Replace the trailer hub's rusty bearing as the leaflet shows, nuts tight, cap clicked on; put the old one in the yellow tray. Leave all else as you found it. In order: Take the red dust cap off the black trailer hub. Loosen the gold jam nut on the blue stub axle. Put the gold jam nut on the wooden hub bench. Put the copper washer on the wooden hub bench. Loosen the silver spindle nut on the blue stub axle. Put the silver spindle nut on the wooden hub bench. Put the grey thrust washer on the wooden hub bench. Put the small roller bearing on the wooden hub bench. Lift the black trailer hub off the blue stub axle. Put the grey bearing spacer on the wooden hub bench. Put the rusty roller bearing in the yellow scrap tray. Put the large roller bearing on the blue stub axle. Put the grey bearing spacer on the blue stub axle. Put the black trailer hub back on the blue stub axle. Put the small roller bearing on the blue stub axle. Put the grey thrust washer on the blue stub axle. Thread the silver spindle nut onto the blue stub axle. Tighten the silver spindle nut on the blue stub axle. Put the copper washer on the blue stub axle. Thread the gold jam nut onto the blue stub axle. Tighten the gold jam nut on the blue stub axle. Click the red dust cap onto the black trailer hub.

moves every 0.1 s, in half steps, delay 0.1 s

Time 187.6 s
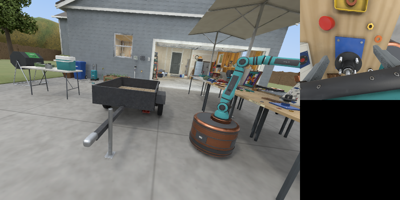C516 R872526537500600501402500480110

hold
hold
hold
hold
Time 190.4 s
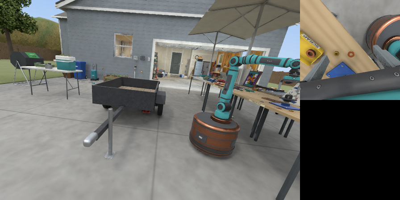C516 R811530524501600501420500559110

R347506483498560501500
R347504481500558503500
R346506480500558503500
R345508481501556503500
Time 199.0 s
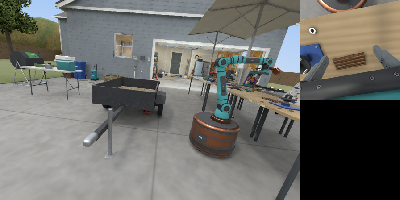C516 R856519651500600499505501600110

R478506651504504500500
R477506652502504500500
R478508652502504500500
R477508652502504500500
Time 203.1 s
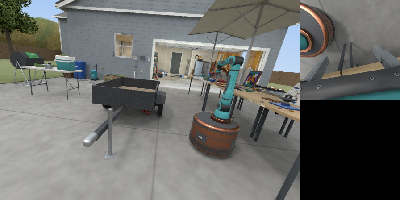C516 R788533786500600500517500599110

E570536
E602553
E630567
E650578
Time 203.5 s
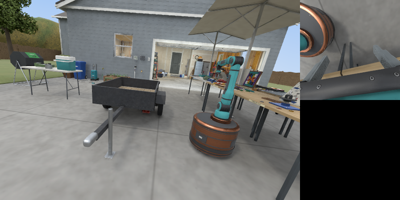C516 R788533786500600500517500599110

E662584
E663584
E655580
E636570
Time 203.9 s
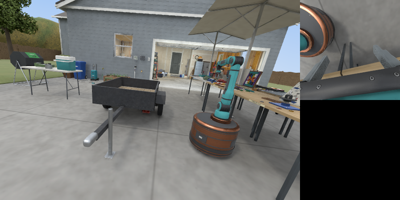C516 R788533786500600500517500599110

E610557
E577540
hold
hold
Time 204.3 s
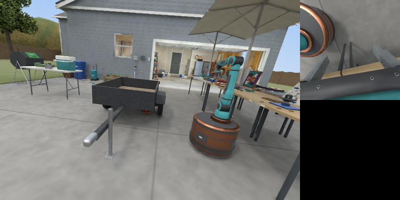C516 R788533786500600500517500599110

hold
hold
hold
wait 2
R497512509500506500500
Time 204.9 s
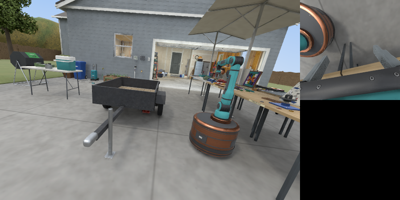C516 R788533786500600500517500599110

R497530519500514500500
R495562540500520500500
R495590558500524500500
R494610571500528500500
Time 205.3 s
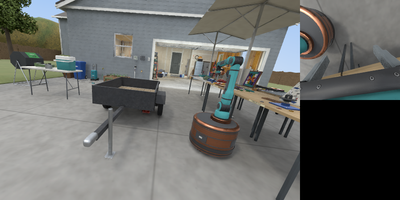C516 R788537788500600500522500597110

R494620578500530500500
R493624580500532500500
R493624581502534499500
R492624581502536499500
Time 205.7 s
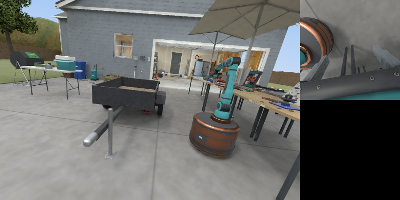C516 R788556800500600499538501593110

R491624581502538499500
R493626581500538500500
R494626580500538500500
R494626581500538500500
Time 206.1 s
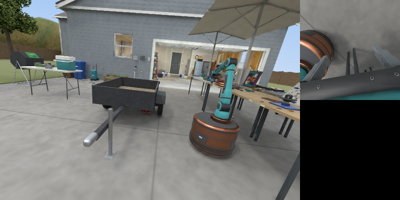C516 R786576814500600500556500583110

R493624580502538499500
R492624582502538499500
R493624580501538499500
R494624581501536499500
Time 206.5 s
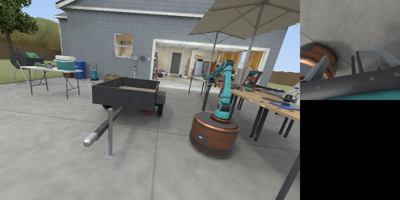C516 R786597827500600499572500569110

R494624580502534501500
R493616576502530501500
R494604567502528501500
R495580552501524498500
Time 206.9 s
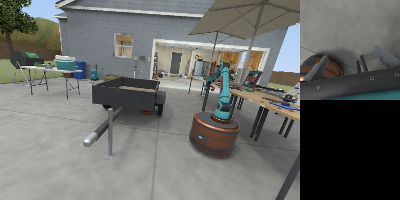C516 R785617840500600499584501554110

R497554536501522498500
R498530520
hold
hold
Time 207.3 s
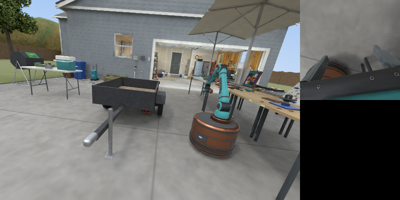C516 R784628847500600499590500543110

hold
hold
E494499
E476496
E448491
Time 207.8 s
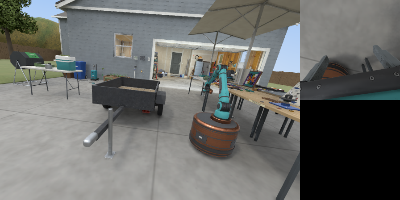C516 R784629847500600500590500543110

E415486
E384481
E359477
E342474
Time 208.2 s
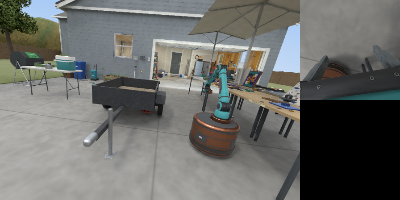C516 R784629847500600500590500543110

E335472
E337472
E348474
E368478
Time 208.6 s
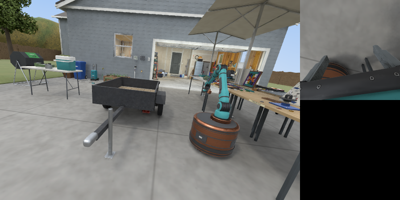C516 R784629847500600500590500543110

E396483
E430489
hold
hold
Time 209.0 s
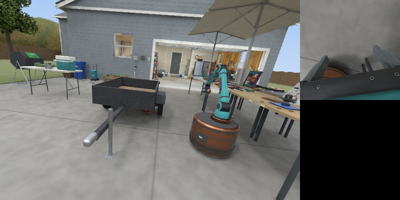C516 R784629847500600500590500543110

hold
hold
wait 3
E507498
E525492
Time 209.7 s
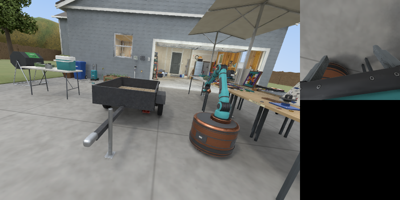C516 R784629847500600500590500543110

E553482
E586471
E616461
E641453
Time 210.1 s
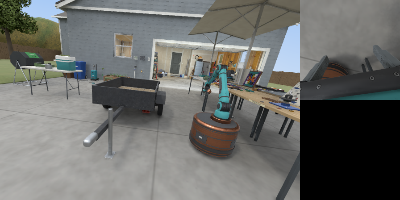C516 R784629847500600500590500543110

E657448
E665445
E663446
E652449
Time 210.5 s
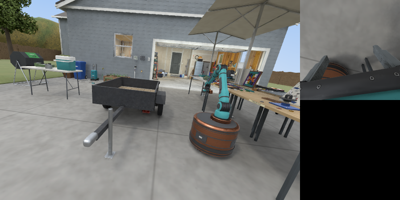C516 R784629847500600500590500543110

E632456
E604465
E570477
hold
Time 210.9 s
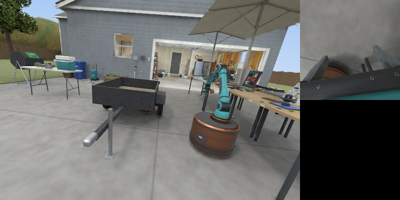C516 R784629847500600500590500543110

hold
hold
hold
hold
hold
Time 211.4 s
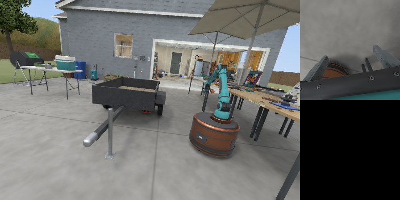C516 R784629847500600500590500543110

hold
E495507
E481529
E460561
E438596
E419624
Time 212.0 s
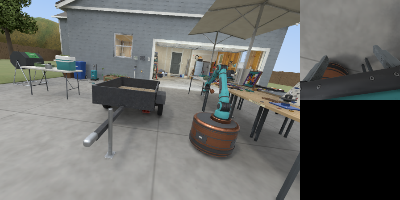C516 R784629847500600500590500543110

E409640
E408642
E416629
E433603
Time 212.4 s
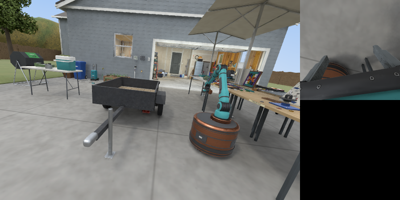C516 R784629847500600500590500543110

E456567
hold
hold
hold
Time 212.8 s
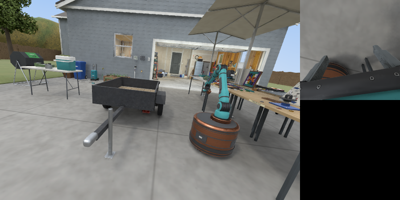C516 R784629847500600500590500543110

hold
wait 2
R499480497500492500500
R500460496502484501500
R503424495502476501500
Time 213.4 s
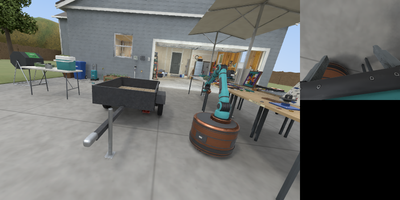C516 R784628847500600500590500543110

R504392493500472500500
R505368491500468500500
R503356490500464500500
R505352489500462500500
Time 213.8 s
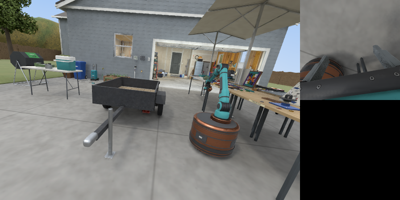C516 R785614847500600500583500556110

R506350489500460500500
R506350490500458500500
R507350490500454500500
R504350490500452500500
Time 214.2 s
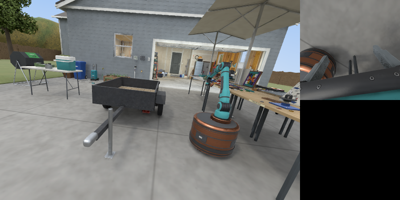C516 R786591845500600500569500572110

R504350489499452498500
R505350489499450498500
R505350490499450498500
R508350489500448500500
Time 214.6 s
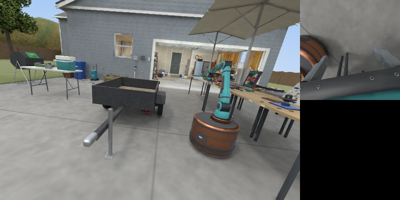C516 R787567844500600500547500588110

R512352488500446500500
R528360483500446500500
R548370480500444500500
R577388475500444500500
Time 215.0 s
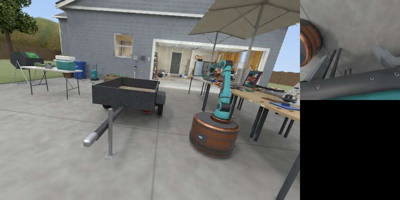C516 R789544842500600500519500598110

R601406468500444500500
R617424465500444500500
R628436463500444500500
R629442463500444500500
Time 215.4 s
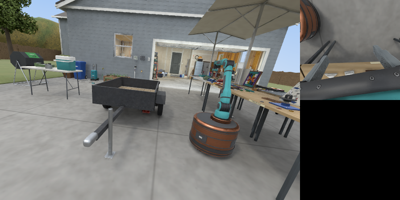C516 R803527838500600500488500599110

R632444463500444498500
R631446462501444498500
R632446461501446498500
R635454461501446498500
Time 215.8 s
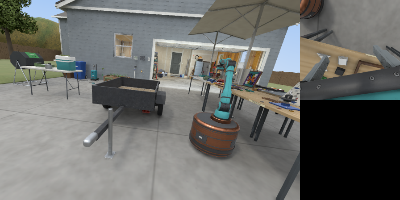C516 R825519832500600500458500591110

R636460461500448500500
R638472462498448499500
R639482461498450499500
R639492461500450497500
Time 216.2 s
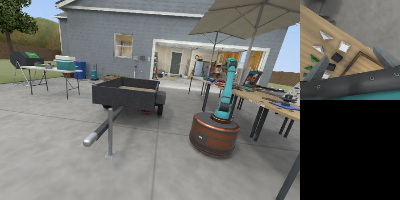C516 R846512826499600500433499575110

R641496461501452499500
R641502459502454499500
R642504460499456498500
R641504460499460498500
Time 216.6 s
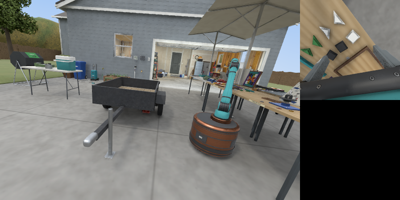C516 R869512820499600500416499554110

R639502462499462498500
R631502463499464498500
R616502466499466498500
R589502474500468500500
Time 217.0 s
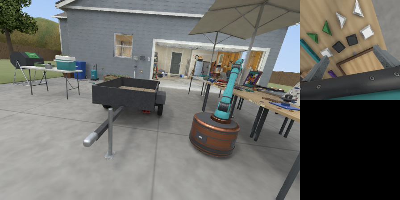C516 R892513815500600500406500534110

R561500481500472500500
R534498489
hold
hold
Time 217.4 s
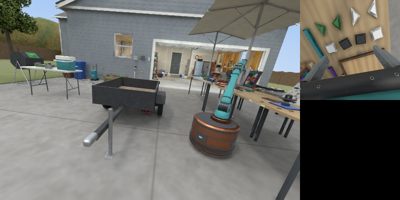C516 R904513811499600500402499519110

hold
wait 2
R505502485498500500500
R516506467496500499500
R535516435492500499500
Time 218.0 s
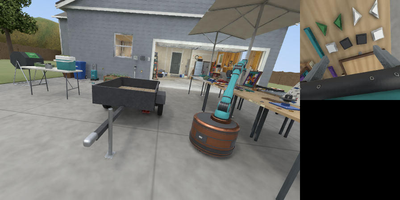C516 R905513811500600500402500518110

R553526407490500502500
R565534387490500502500
R572538378488502502500
R571538374488502502500
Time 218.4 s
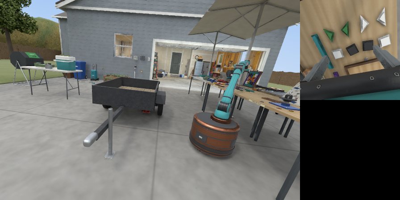C516 R913517799499600495402500518110

R570536371486502502500
R572538371484502501500
R574538372484502501500
R573540372482502501500
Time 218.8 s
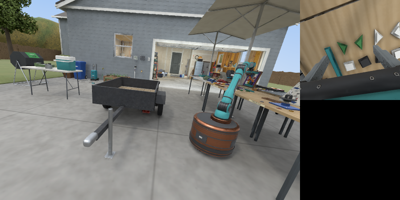C516 R924524779497599488402499519110

R575538371482502503500
R575538371482502503500
R574538371482502504500
R574538373482500502500
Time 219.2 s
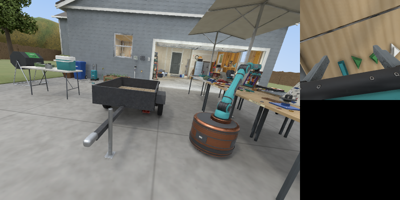C516 R937531758495598479402500520110

R572538373482500502500
R572538373484502501500
R573536371484502503500
R573536372484502503500
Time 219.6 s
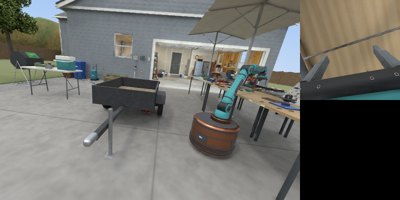C516 R948537738494595471402500521110

R575538372484502503500
R575538373484500501500
R572536373486500501500
R568534382486500501500
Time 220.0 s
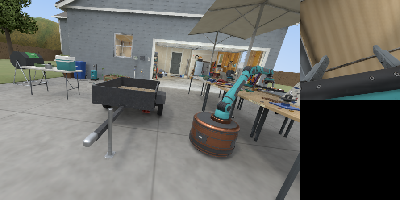C516 R961544718491593463402499522110

R560530393488502501500
R547522418488502501500
R532516442490500502500
R517506467
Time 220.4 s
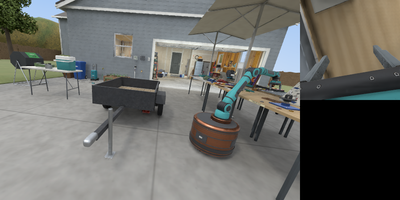C516 R971549701490590457403500522110

R507500484
hold
hold
hold
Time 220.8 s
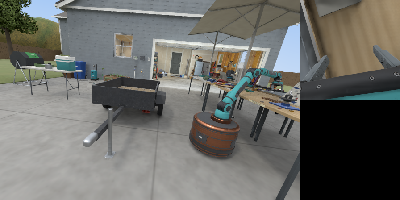C516 R973551697489588454402500522110

R483494506502506498500
R464488514503512497500
R433478530505518497500
R406468544506520499500
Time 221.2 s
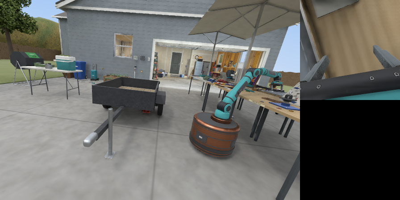C516 R971550698489589456403500526110

R386462554508522498500
R374460560508524498500
R371458561509526497500
R368458563509530496500
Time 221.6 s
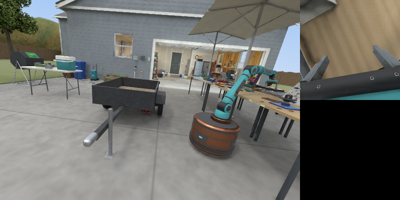C516 R953545706485591460407501537110

R369458561509530496500
R369458564509532496500
R369460564509534495500
R369464566511534496500
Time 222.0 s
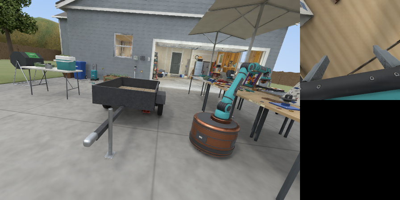C516 R933539717481593467414501552110

R371470570511536495500
R372478576511536495500
R375488580509538493500
R375496584509538492500
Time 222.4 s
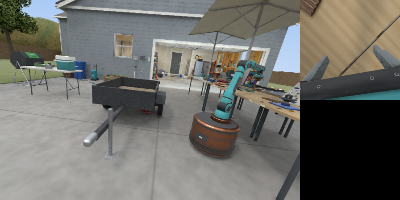C516 R913534728479595476426501567110

R378502587510538490500
R378506589510538490500
R383508589511538491500
R381510590509538492500
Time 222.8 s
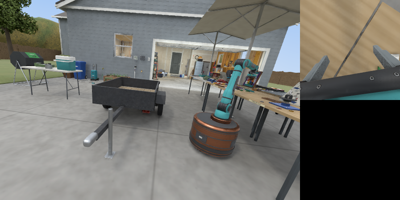C516 R894535742480597484442501581110

R383510590508538491500
R382510590506538490500
R384510589506538489500
R382510590505536489500
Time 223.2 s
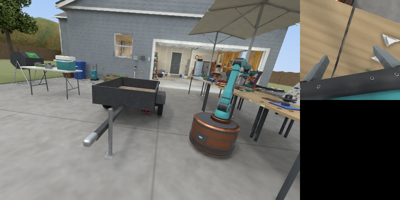C516 R875537756483598492460501592110

R381510590506536490500
R381510590506536489500
R382510588505534489500
R383510589503534488500
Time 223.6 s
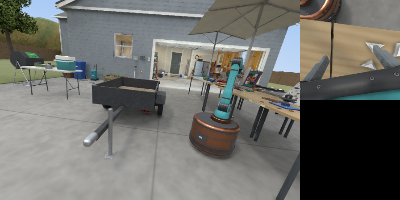C516 R857539771488599497479501598110

R383510587502532490500
R384508588503530490500
R382508589503528492500
R385508587502528492500
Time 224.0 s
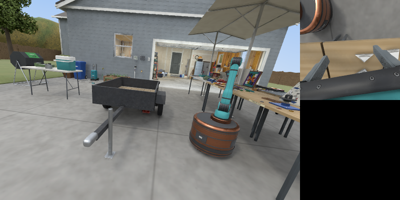C516 R838541785494600499496501600110

R390508582502526492500
R403508572500524492500
R425506554502522494500
R447504539500518496500
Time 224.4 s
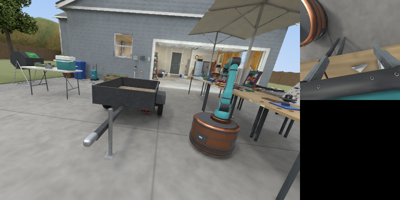C516 R822543797498600500510500599110

R470500522502512498500
hold
hold
R496498499
